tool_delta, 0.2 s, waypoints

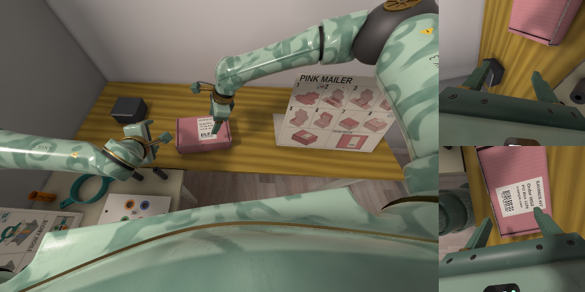R -23 452 347, -26 97 -2, -13 -1 99, 80. L -230 426 269, -10 68 73, 9 73 -67, 80. Base. Head -8 62. Camera 1377, 0 88 47, 100 0 0

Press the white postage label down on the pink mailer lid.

R458501470501500500500 L467482499491500500500 B500500500
